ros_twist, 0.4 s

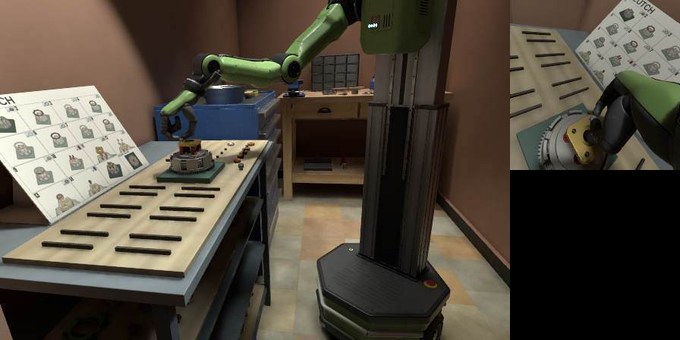R 738 -231 933, 3 10 -99, 95 -31 0, 0, tips 15 35 107, 19 54 109, 6 44 63, -10 43 56. Base. Camera 1144 554 1121, -62 -72 -31, -75 66 -5

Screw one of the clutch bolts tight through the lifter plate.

twist: {linear: {x: -0.001, y: 0.002, z: -0.002}, angular: {x: 0.34, y: -0.15, z: -0.50}}
gripper: {position: 0.000}
thumb: {thumb_x: 0.000, thumb_y: 0.002, thumb_z: -0.003}
index: {index_x: 0.000, index_y: 0.000, index_z: 0.000}
middle: {middle_x: 0.000, middle_y: 0.002, middle_z: 0.000}
ring: {ring_x: 0.000, ring_y: 0.002, ring_z: 0.000}
cmd_vel: {linear: {x: 0.000, y: 0.000}, angular: {z: 0.000}}
